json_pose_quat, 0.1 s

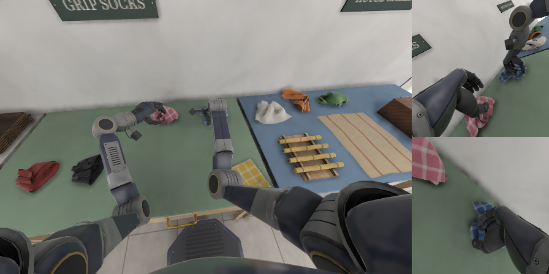R 670 -85 838, 6 0 -100, 100 5 6, 36, tips 14 21 125, 21 72 126, 4 73 125, -12 73 122, -28 75 109. L 609 149 950, 43 -37 -82, -62 54 -57, 37, tips 15 -21 124, 21 -73 125, 4 -73 125, -12 -73 121, -28 -76 110. Base. Camera 109 -8 1408, 61 -7 -79, -12 -99 0
{"right": {"position": [0.670, -0.085, 0.838], "rotation": [0.022, 0.689, 0.724, 0.022], "gripper": 0.036, "thumb": [0.014, 0.021, 0.125], "index": [0.021, 0.072, 0.126], "middle": [0.004, 0.073, 0.125], "ring": [-0.012, 0.073, 0.122], "little": [-0.028, 0.075, 0.109]}, "left": {"position": [0.609, 0.149, 0.950], "rotation": [0.125, -0.397, 0.868, -0.272], "gripper": 0.037, "thumb": [0.015, -0.021, 0.124], "index": [0.021, -0.073, 0.125], "middle": [0.004, -0.073, 0.125], "ring": [-0.012, -0.073, 0.121], "little": [-0.028, -0.076, 0.110]}, "base": [0.000, 0.000, 0.000]}

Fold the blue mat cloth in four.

{"right": {"position": [0.669, -0.089, 0.837], "rotation": [0.020, 0.634, 0.773, 0.023], "thumb": [0.015, 0.021, 0.125], "middle": [0.004, 0.072, 0.126]}}
